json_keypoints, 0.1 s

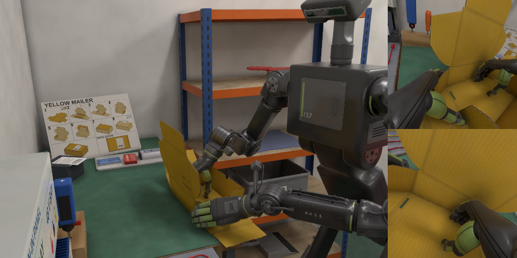R 405 -237 18, 4 9 -100, 97 -26 2, 47, tips 15 15 124, 21 77 126, 4 77 125, -13 78 122, -27 80 110. L 419 -94 31, -26 -73 -63, -93 37 -4, 96, tips 16 -3 125, 18 -117 114, 4 -119 113, -13 -124 111, -29 -119 91. Base. Camera 964 692 556, -49 -83 -27, -86 52 -3
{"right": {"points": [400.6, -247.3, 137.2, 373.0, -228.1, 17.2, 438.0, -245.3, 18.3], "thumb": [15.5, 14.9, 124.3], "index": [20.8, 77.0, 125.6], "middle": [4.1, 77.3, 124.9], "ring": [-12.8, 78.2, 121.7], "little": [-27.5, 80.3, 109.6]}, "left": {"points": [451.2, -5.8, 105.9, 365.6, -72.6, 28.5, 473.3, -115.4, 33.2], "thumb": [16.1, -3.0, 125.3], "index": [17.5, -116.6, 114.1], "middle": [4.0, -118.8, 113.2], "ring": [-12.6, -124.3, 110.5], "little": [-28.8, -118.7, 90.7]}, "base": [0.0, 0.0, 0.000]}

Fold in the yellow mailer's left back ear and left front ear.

{"right": {"points": [401.7, -247.1, 125.6, 371.6, -226.6, 6.3, 437.4, -243.8, 6.1], "thumb": [18.5, 18.9, 124.3], "middle": [4.2, 85.8, 127.4], "ring": [-12.8, 78.1, 121.6], "little": [-27.4, 80.1, 109.6]}, "left": {"points": [462.0, -4.8, 108.1, 378.2, -72.0, 34.4, 470.8, -113.5, 36.9], "thumb": [15.1, -13.0, 126.3], "index": [20.5, -100.6, 120.1], "middle": [4.0, -113.8, 116.2], "ring": [-12.6, -120.3, 113.5], "little": [-28.8, -116.7, 92.7]}, "base": [0.1, 0.0, 0.000]}
